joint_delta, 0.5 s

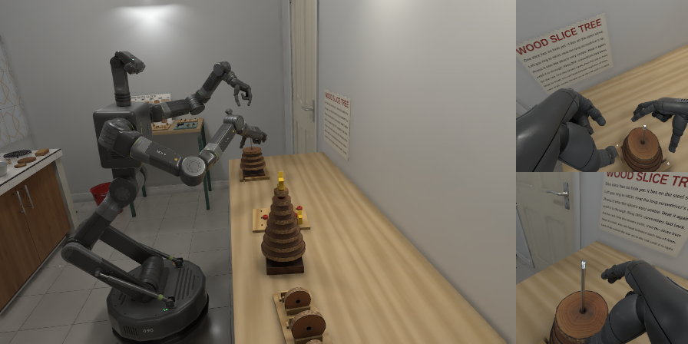R joints 63 13 -47 88 52 -64 43, 573 74 187, -5 54 -84, 94 32 15, 96, tips 15 -12 123, 23 105 124, 7 107 125, -10 40 63, -22 40 56. L joints 90 45 -47 90 80 -88 44, 551 200 364, -4 -40 -91, -100 9 0, 20, tips 15 -23 124, 15 -71 126, 7 -43 74, -10 -40 66, -21 -39 59. Torso joints 265. Base. Camera 490 -1504 628, 6 93 -35, 99 -9 -6

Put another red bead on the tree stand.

R576545486491594456281500t500500500i500501500m499500500r500500503l501500503 L500500500500500500500501t500500500i500500500m500500500r500500499l499500500 B500500500
